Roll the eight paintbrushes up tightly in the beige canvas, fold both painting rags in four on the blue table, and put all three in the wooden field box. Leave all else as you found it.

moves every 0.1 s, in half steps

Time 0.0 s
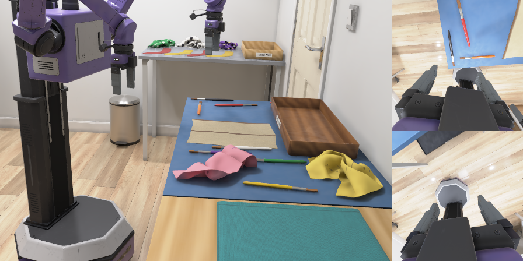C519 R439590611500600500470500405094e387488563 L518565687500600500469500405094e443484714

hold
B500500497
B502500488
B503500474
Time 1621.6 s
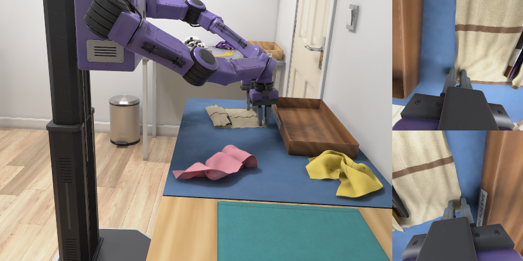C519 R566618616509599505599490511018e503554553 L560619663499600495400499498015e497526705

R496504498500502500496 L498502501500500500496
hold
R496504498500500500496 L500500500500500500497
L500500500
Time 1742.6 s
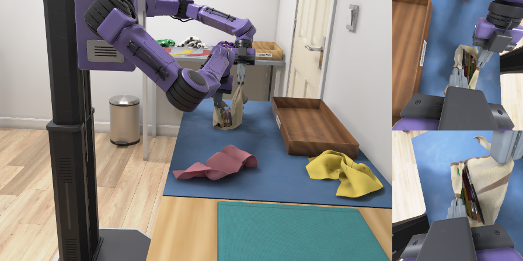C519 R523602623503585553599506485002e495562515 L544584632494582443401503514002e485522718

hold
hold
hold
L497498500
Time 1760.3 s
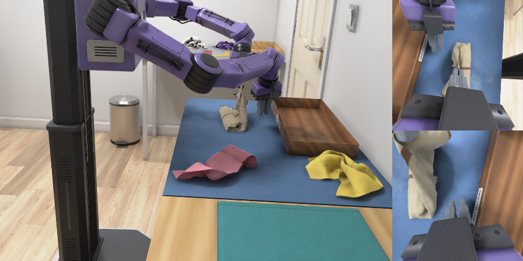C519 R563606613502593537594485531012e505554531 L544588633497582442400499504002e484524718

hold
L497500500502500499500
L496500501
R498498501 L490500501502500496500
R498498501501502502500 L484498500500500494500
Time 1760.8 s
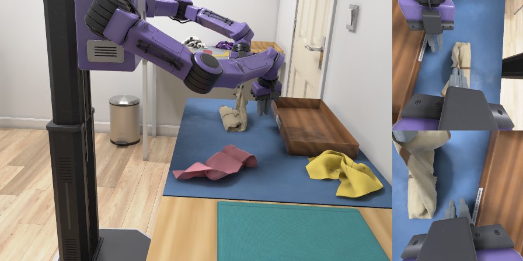C519 R563606613502593537594485531012e505554531 L544588633498582443400500504002e483524718

R497496500 L479500500501500492500
R497496500 L474500501501500492500
R496496501500502500500 L469502501501500492500
R496496501 L466502500502500490500
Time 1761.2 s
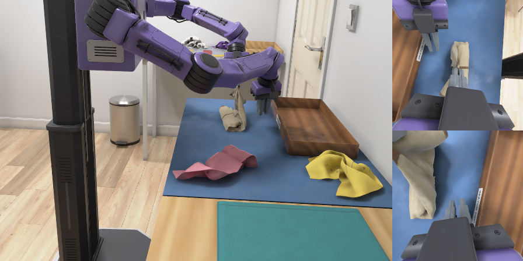C519 R563606613502593538594486530012e505554530 L540588633502582443400505504002e480523721

R494496500498504501500 L466504500502500487500
R494496500498504501500 L466504500502500487500
R493496501497506503500 L467508499502500487500
R494496502497506503503 L467512499502500487500
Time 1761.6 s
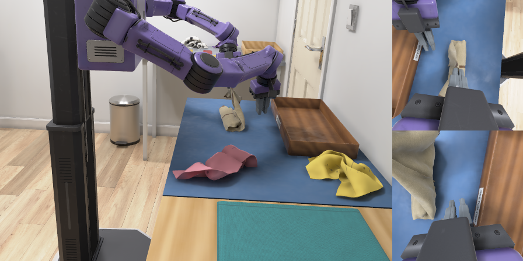C519 R562605613502593537595487528012e505554530 L535588633507583444401511504002e475523724

R494496502 L469516501504500486500
R494494502500504503500 L469516501504498486500
R491494502500506503500 L470516499502498485500
R491494502498508504500 L472518501504498483500
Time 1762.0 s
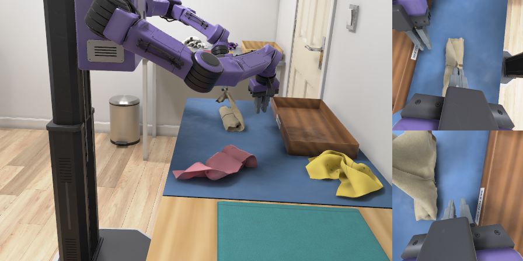C519 R561604614502593536596488525015e505553530 L529591633514583446402519504002e470523726

R491494502497508503500 L472520501503500482500
R491492502497508503504 L474522501503500482500
R490492504497508503500 L474524501504498483500
R489494502498508504500 L476524500504498483500
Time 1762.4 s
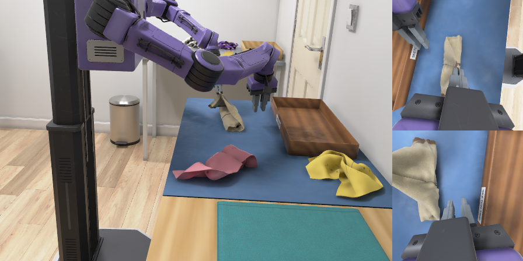C519 R559603614502594535598490520019e506552529 L524595633524582448405530504002e466524728

R489496502498508504500 L477526498504498483500
R489496502497510503504e498504501 L477526498504498483500
R487496503497510503500 L480528499504498483500
R487496503495510504500 L482528500504498483500
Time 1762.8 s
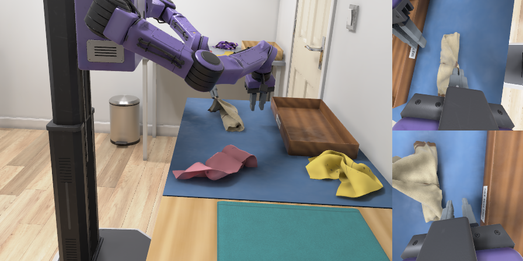C519 R557602614502594533599493515023e506552529 L520599633532581450408539504002e463526729

R487496503495510504500 L484530500504498483500
R488496505495510504500 L484530500505498485500
R488496505495510504500 L487530501505496485500
R488496505495510504503 L490528501505496488500
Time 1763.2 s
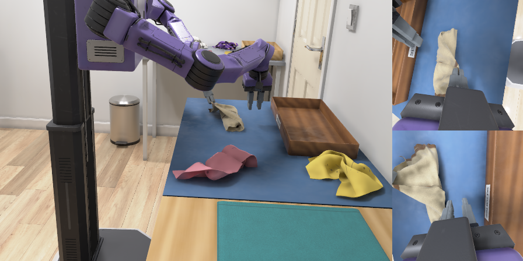C519 R555602615502595531599495510023e506552530 L518604633539579453411546504002e462529729

R490496504495508504500 L492524499504498489500
R493498504497506503500 L494520500503498492500
R494500502497504503500 L497514500502498493500
R496500501498504501500 L497510500
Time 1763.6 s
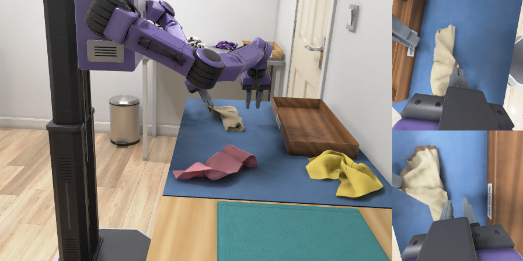C519 R554601616502596528600497505026e506551530 L517608633545577455414552503002e463531728

hold
hold
L500500500
hold
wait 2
